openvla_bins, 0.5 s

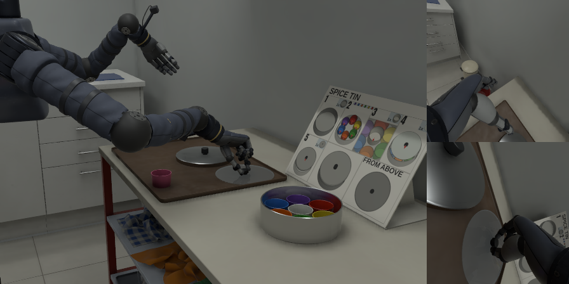R 92 81 1443, 43 90 1, 65 -31 70, 8, tips 14 31 125, 15 65 125, 6 44 71, -10 40 62, -21 39 56. L -140 -280 1735, 74 67 2, 4 -2 -100, 96, tips 15 12 123, 21 -106 124, 4 -106 125, -13 -107 122, -28 -104 102. Base. Camera 501, 0 -96 -28

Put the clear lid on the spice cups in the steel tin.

128 91 118 128 128 128 0 128 128 128 128 127 128 128 128 127 128 129 127 128 128 127 128 128 128 128 128 128 255 128 128 128 128 128 128 128 128 128 128 128 128 128 128 128 128 128 128
